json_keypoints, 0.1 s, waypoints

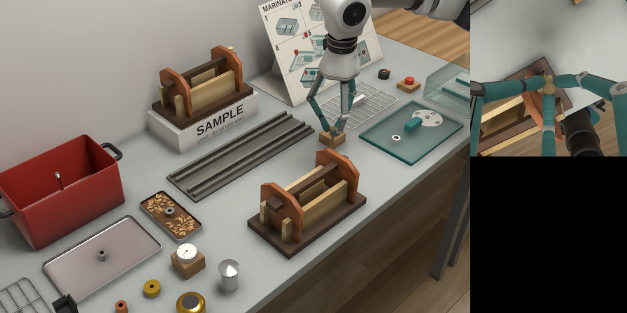R 458 -213 151, 0 -1 -100, -96 -27 0, 12, tips 0 -11 200, 11 7 199, -11 6 200. Base. Camera 64 688 865, 46 -62 -63, -82 -58 -3
{"arm": {"points": [457.5, -211.6, 270.6, 472.9, -208.2, 150.6, 442.2, -216.9, 150.6], "thumb": [0.0, -11.4, 199.9], "index": [11.2, 6.5, 199.2], "middle": [-11.1, 6.4, 199.7]}, "base": [0.0, 0.0, 0.000]}

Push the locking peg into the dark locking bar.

{"arm": {"points": [412.5, -176.0, 298.9, 421.2, -173.5, 178.8, 402.0, -179.0, 179.0], "thumb": [0.0, -6.9, 198.5], "index": [5.7, 2.6, 197.4], "middle": [-4.6, 2.6, 197.5]}, "base": [-0.1, 0.2, 0.000]}
